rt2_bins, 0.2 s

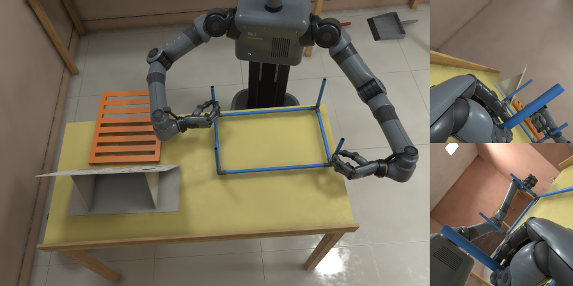R 396 -179 894, -93 37 0, 37 93 1, 7, tips 16 35 123, 25 58 125, 6 58 125, -13 42 57. L 548 305 896, -52 -85 0, -85 52 1, 7, tips 17 -34 123, 24 -57 124, 6 -58 124, -13 -41 58. Base. Camera 1215 70 2051, -48 -15 -86, -20 98 -6

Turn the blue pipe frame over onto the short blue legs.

0 129 127 141 132 111 126 255 128 128 128 128 128 128 128 128 128 128 128 128 132 125 159 133 112 125 255 128 128 128 128 128 128 128 128 128 128 128 128 128 128 128
